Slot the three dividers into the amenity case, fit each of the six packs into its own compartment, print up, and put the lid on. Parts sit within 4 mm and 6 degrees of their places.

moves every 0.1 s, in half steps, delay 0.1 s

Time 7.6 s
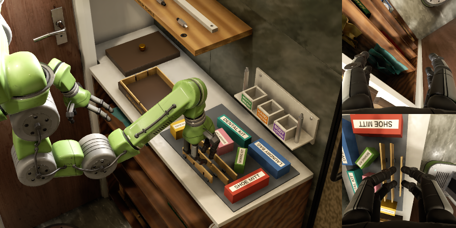C543 R515814546516599501420514441009t518487646i518512647m482512646r482488646e439785517 L417846624532593519407527523126t518574647i518426647m482426647r482574647e332800574

R507504544500504518500
R506504540498504518500e540464526
R504506531499504514500e529470520 Le498500498
R502508521500502508500
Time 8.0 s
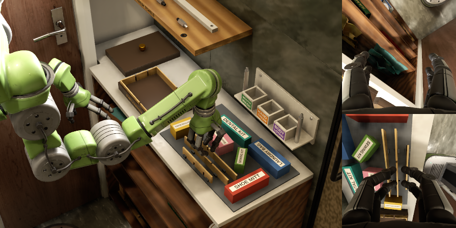C543 R516815555502600500417502444009t518487646i518513647m482512646r482488646e448778523 L417846624532593519407527523126t518574647i518426647m482426647r482574647e332799574

R500510510
R499504504
R498504498
hold
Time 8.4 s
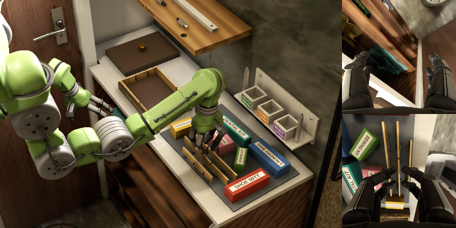C543 R517817557500600500417500444009t518487646i518513647m482512646r482488646e450777525 L417846624532593519407527523126t518574647i518426647m482426647r482574647e332800574

hold
hold
hold
R498498500
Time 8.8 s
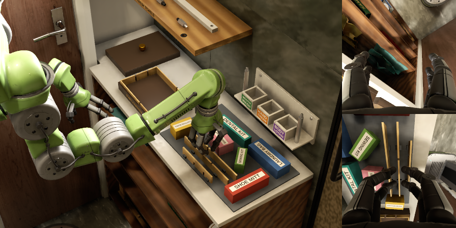C543 R517817557500600500417500444009t518487646i518513647m482512646r482488646e450777525 L417846624532593519407527523126t518574647i518426647m482426647r482574647e332800574

hold
R496498497 L496498497
hold
hold
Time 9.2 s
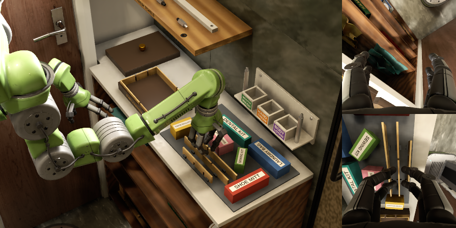C543 R517817557500600500417500444009t518487646i518513647m482512646r482488646e450777525 L417846624532593519407527523126t518574647i518426647m482426647r482574647e332799574

hold
R500506500
R500514500
R500524502
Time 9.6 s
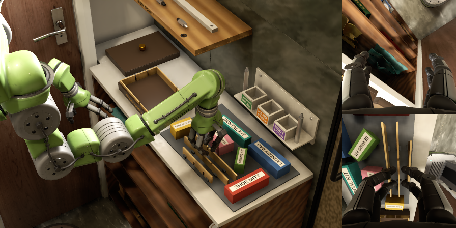C543 R517818557500600500417500444009t518487646i518513647m482512646r482488646e450777524 L417846624532593519407527523126t518574647i518426647m482426647r482574647e331799574

R500534502
R500538500
R498536500
R498528500
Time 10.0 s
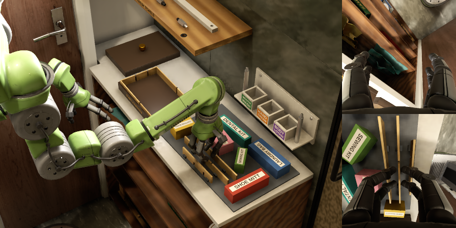C543 R517826557500600500417500444009t518487646i518513647m482512646r482488646e450781524 L417846624532593519407527523126t518574647i518426647m482426647r482574647e331799574

R498520500
R498510500500500500500
hold
hold
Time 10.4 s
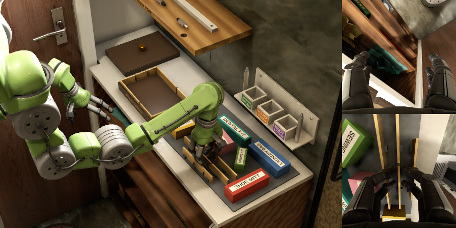C543 R517830557500600500417500444009t518487646i518513647m482512646r482488646e449784524 L417846624532593519407527523126t518574647i518426647m482426647r482574647e331799574

Rt500502500i500497500m500498500r500502500
Rt500505500i500494500m500495500r500505500
hold
Rt500505500i500494500m500495500r500505500
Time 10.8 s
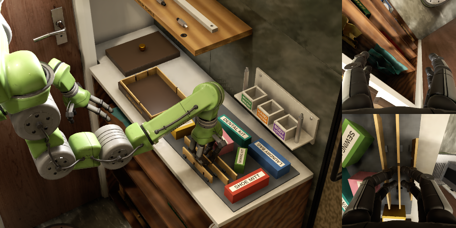C543 R517830557500600500417500444003t518491647i518509647m482510647r482490647e449784524 L417846624532593519407527523126t518574647i518426647m482426647r482574647e331799574

Rt500503498i500495497m500496498r500504498
Rt500509495i500485492m500486493r500514493
Rt500516491i500476486m500477487r500523487
Rt500518491i500474485m500475486r500525486
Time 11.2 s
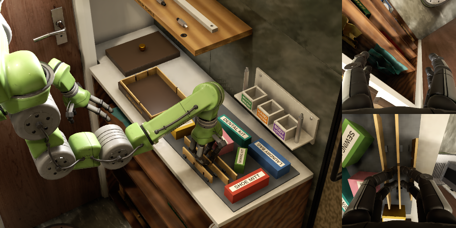C543 R517830557500600500417500444000t518492646i518508646m482508646r482492646e449784524 L417846624532593519407527523126t518574647i518426647m482426647r482574647e331799574

R498496500t500517491i500475486
R498490500m500476487
R498484500
R498480498
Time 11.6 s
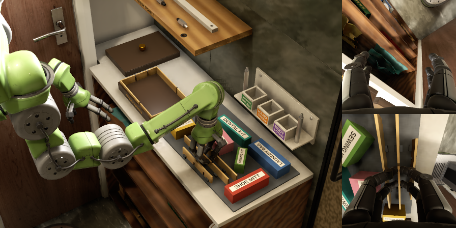C543 R517828557500600500417500444000t518492646i518508646m482508646r482493646e449784524 L417846624532593519407527523126t518574647i518426647m482426647r482574647e331799574

R500480498
R500486500
R498494500
hold
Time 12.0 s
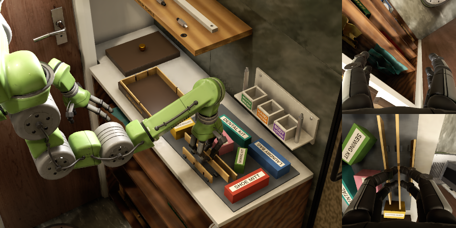C543 R517825557500600500417500444000t518492646i518508646m482508646r482493646e450782524 L417846624532593519407527523126t518574647i518426647m482426647r482574647e331799574

hold
R498488500
R498478502
R494460509502500498500
